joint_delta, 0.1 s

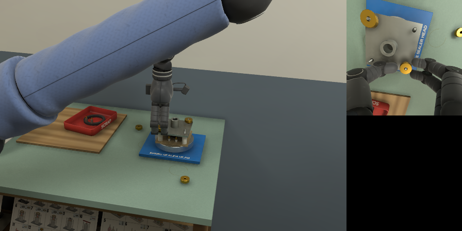R joints 22 121 -30 126 -69 20 -51, 409 -664 84, 0 0 -100, -97 23 0, 27, tips 0 -25 158, 15 24 160, -15 24 160. Torso joints 495. Base. Camera -600 -508 620, 89 -17 -43, -17 -98 4

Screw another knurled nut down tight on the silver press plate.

R501503502499498504499499t500500500i500500500m500500500 B500500500
